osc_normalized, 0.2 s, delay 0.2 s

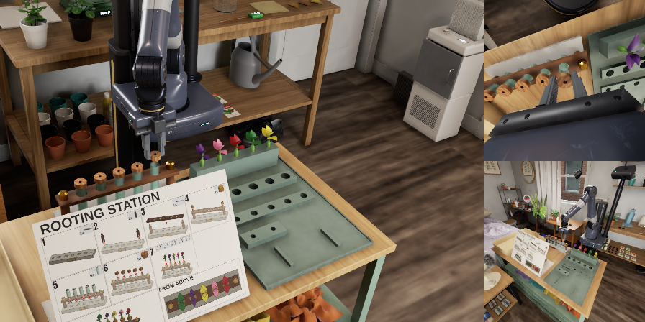R 403 -193 154, 9 1 -100, -1 100 0, 28. Base. Camera 1536 -715 1019, -67 47 -58, 53 85 8

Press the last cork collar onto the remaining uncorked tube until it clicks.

[-0.002, -0.003, -0.029, -0.005, -0.005, 0.000, 1.00, 0.000, 0.000, 0.000]
